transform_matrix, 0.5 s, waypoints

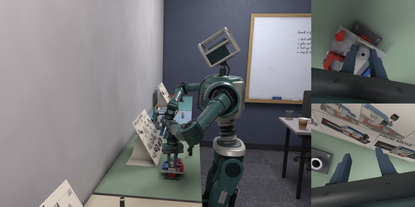R 380 -160 126, 27 7 -96, 50 -86 8, 49. L 296 201 75, 0 -1 -100, 95 32 0, 25. Base. Camera 220 1674 703, 11 -98 -19, -99 -12 1
right matrix: 0.822 0.500 0.273 0.380 0.502 -0.862 0.067 -0.160 0.269 0.082 -0.960 0.126; gripper: 0.049
left matrix: -0.320 0.947 0.002 0.296 0.947 0.320 -0.009 0.201 -0.009 -0.001 -1.000 0.075; gripper: 0.025
base: 0.000 0.000 0.000

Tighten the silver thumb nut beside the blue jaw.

left matrix: 0.748 0.663 -0.002 0.295 0.663 -0.748 -0.003 0.201 -0.003 0.001 -1.000 0.075; gripper: 0.000
